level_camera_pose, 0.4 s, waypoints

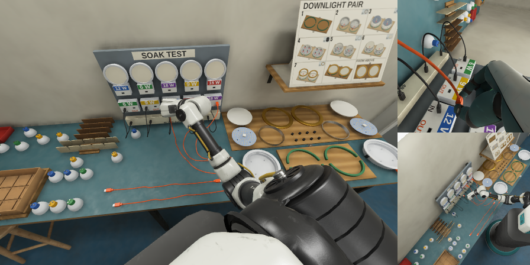R -141 513 575, -22 54 81, -97 0 -26, 1, tips 15 37 124, 16 60 125, 7 45 63, -10 43 56, -22 42 51. Base. Head -36 50. Camera 717, 0 77 64, 100 0 0
R465628394478554581403500474001t500500500i500500500m500500500r500500500l500500500 B500500500 E500500

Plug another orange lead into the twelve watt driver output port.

R470639406490555583401500489000t502516494i503484494r500500499
